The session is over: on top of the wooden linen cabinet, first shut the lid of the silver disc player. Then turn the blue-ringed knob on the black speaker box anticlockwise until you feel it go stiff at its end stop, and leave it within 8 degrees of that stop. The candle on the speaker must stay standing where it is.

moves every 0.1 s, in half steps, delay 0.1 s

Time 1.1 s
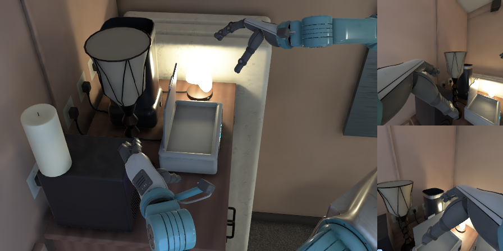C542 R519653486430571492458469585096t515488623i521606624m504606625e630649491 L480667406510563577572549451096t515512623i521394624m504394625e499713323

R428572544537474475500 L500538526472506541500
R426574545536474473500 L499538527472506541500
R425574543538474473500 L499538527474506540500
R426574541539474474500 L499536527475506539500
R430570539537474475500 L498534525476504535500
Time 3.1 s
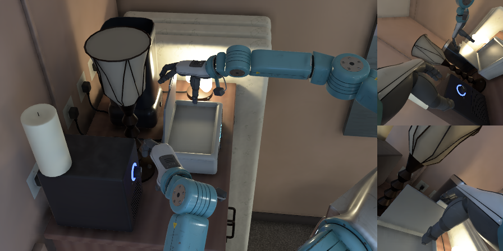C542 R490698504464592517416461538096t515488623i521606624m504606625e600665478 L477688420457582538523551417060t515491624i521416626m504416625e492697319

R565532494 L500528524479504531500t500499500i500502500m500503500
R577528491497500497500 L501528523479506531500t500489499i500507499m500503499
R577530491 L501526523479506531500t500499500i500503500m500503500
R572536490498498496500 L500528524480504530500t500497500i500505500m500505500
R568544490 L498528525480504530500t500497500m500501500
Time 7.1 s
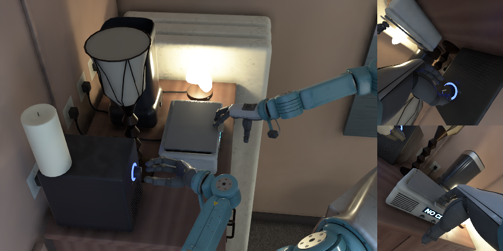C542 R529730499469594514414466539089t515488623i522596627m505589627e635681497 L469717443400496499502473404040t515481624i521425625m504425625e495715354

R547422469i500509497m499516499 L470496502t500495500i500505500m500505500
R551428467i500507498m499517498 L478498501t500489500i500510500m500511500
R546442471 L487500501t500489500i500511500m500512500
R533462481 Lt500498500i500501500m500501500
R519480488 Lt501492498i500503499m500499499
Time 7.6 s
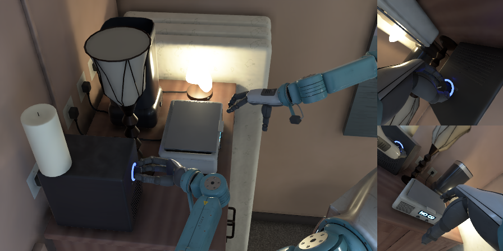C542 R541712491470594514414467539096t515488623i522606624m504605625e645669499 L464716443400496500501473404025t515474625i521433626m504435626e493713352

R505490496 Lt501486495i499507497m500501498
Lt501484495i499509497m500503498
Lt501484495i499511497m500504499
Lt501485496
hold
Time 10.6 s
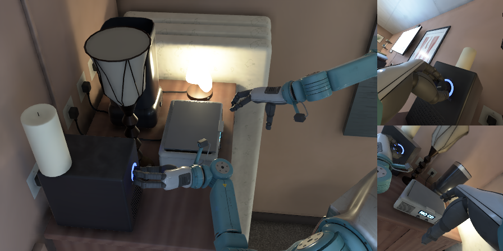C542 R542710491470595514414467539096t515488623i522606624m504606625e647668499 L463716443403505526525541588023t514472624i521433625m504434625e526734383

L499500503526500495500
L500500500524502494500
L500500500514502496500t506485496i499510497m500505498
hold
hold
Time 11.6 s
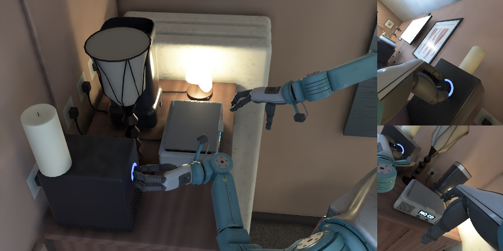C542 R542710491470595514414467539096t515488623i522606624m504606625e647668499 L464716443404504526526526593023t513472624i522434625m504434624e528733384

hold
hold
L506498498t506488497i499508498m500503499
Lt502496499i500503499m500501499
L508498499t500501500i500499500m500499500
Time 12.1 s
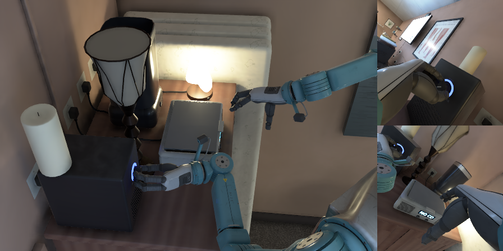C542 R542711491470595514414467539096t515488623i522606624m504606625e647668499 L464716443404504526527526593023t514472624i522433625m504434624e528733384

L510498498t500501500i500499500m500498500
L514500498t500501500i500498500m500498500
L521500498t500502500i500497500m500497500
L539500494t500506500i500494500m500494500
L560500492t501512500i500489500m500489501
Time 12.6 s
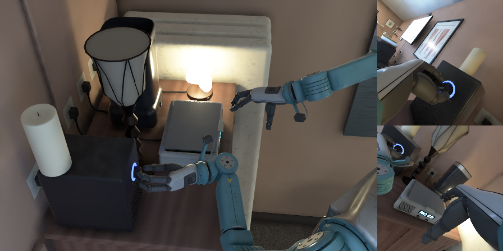C542 R542710491470595514414467539096t515488623i522606624m504606625e647668499 L468715442404504527527526593029t514475624i522430625m504431624e529734384

L574500490t501515500i499485500m500484501e524516490
L576500489t501517500i499482500m501482501e526516491
L560500492t501514500e534516494
Re500492500 L537502495i500494500e539512499
L516500497e524506500
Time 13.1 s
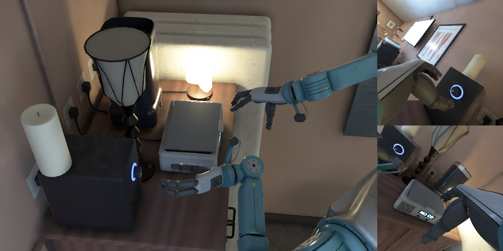C542 R542710491470595514414467539096t515488623i522606624m504606625e647668499 L485716440404504527527526593072t515496625i521409625m504410625e537739382

Lt500501500
hold
hold
hold
hold
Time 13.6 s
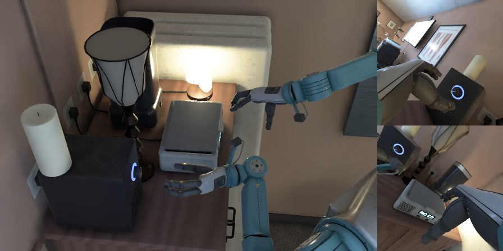C542 R542710491470595514414467539096t515488623i522606624m504606625e647667499 L486716439404504526527526593075t515498624i521409625m504409625e540739381

hold
hold
hold
hold
hold
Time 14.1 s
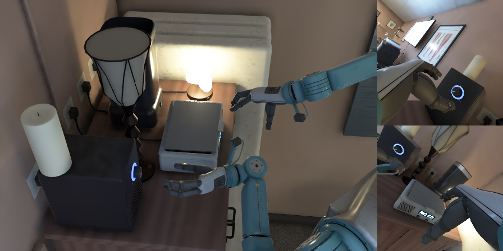C542 R542710491470595514414467539096t515488623i522606624m504606625e647667499 L486716439404504526527526593075t515498624i521409625m504409625e540739381

hold
hold
hold
hold
hold
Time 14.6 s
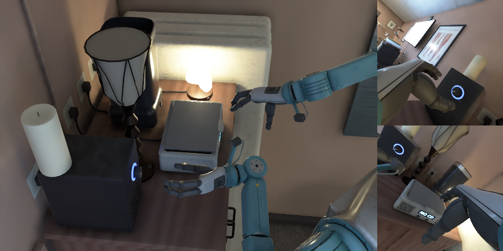C542 R542710491470595514414467539096t515488623i522606624m504606625e647667499 L486716439404504526527526593075t515498624i521409625m504409625e540739381

done
